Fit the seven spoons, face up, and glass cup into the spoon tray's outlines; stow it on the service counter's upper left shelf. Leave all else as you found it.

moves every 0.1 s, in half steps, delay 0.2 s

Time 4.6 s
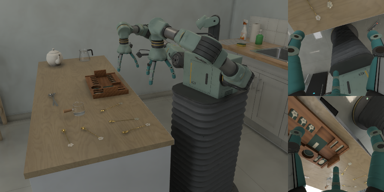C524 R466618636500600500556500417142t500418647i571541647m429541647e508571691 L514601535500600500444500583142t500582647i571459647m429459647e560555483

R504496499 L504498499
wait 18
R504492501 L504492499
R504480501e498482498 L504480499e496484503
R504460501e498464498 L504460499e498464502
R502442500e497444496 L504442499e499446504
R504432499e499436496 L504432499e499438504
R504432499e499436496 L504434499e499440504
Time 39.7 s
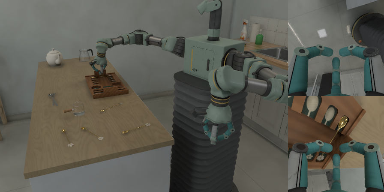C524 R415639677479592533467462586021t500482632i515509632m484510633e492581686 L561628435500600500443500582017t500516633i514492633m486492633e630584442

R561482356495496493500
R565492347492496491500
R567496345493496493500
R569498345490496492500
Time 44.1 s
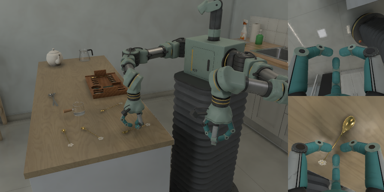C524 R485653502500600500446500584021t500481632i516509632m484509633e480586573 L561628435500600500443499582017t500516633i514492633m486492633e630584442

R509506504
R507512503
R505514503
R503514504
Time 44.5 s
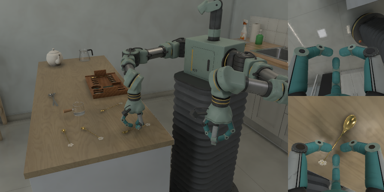C524 R486653503500600500446500584021t500481632i516509632m484509633e480587573 L561628435500600500443500582017t500516633i514492633m486492633e630584442

R501510504
R501506504
hold
R501502504
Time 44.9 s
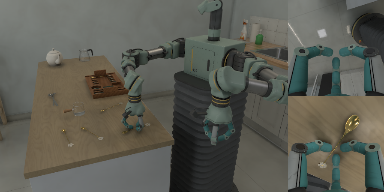C524 R486656503500600500446500584021t500481632i516509632m484509633e480588573 L561628435500600500443500582017t500516633i514492633m486492633e630584442

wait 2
Rt500505500i496498500m504498500
hold
Ri496498500m504498500
Rt500504500i496498500m504498500
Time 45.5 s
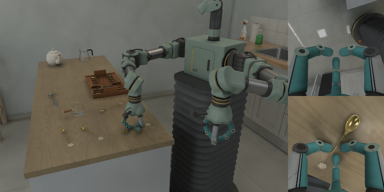C524 R486656503500600500446500584017t500484632i515509632m485509632e480589573 L561628435500600500443500582017t500516633i514492633m486492633e630584442

Ri496498501m504498501
R503498504t500503501i496498501m504498501
Rt500504501i496498501m504498501
Rt500504500i496497500m504497500
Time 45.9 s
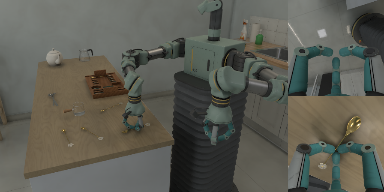C524 R486656503500600500446500584007t500489632i510506632m490506632e480589573 L561628435500600500443500582017t500516633i514492633m486492633e630584442

Rt500499500i496497500m504497500
Rt500501498i498498498m502498498
Rt500504497i496497496m504497496
hold
hold
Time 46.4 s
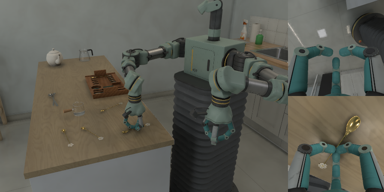C524 R486656503500600500446500584002t500490633i507504633m493504633e480588573 L561628435500600500443500582017t500516633i514492633m486492633e630584442

hold
R501494504
R501490504
R501484504
R501472504
R501430504
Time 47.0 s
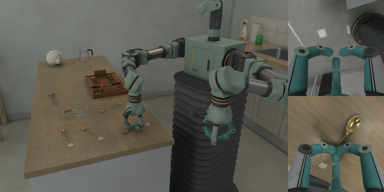C524 R486656503500600500446500584001t500491632i507504632m493504632e480588573 L561628435500600500443500582017t500516633i514492633m486492633e630584442

R498390509
R491374528
R480388555498502500500
R464426592
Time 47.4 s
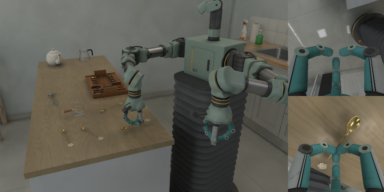C524 R486647503500600500446500584000t500491632i507504632m493504632e480582573 L561628435500600500443500582017t500516633i514492633m486492633e630584442

R450460623500504500500
R442484645500506500500
R438494656500506500500e452504645
R438498658500506500500
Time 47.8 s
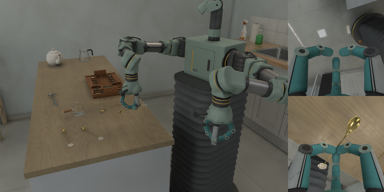C524 R481633514499600500447500585000t500491632i507504632m493504632e474573586 L561628435500600500443499582017t500516633i514492633m486492633e630584442

R438498660500506500500
R438498658502506500500
R438498658502506500500
R438500658500506500500
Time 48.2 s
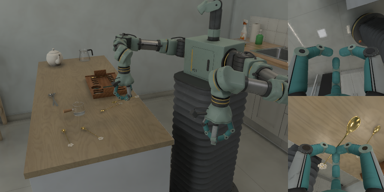C524 R471633539499600499449500586000t500491632i507504632m493504632e467573611 L561628435500600500443500582017t500516633i514492633m486492633e630584442

R436500660500506500500
R436500660500506500500
R438498658500506500500
R438498658500506502500
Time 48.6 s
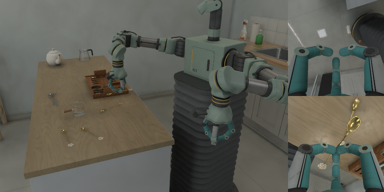C524 R461633565499600499452500588000t500491632i507504632m493504632e468573636 L561628435500600500443499582017t500516633i514492633m486492633e630584442

R438498658500506502500
R438500658500506502500
R438500658500506502500
R438500656500506500500
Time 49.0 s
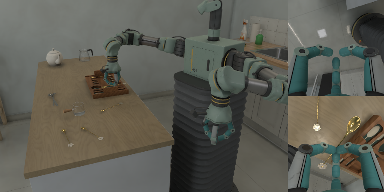C524 R450633590499600499455501589000t500491632i507504632m493504632e474574658 L561628435500600500443500582017t500516633i514492633m486492633e630584442

R438498656502506500500
R438498656502506502500
R438498656500506502500
R440498658500506502500
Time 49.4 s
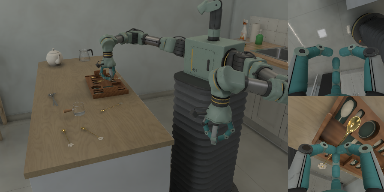C524 R440633616499600498458501591000t500491632i507504632m493504632e483577674 L561628435500600500443500582017t500516633i514492633m486492633e630584442

R440498658500506502500
R440498658500506502500
R441500653500506502500
R446506638
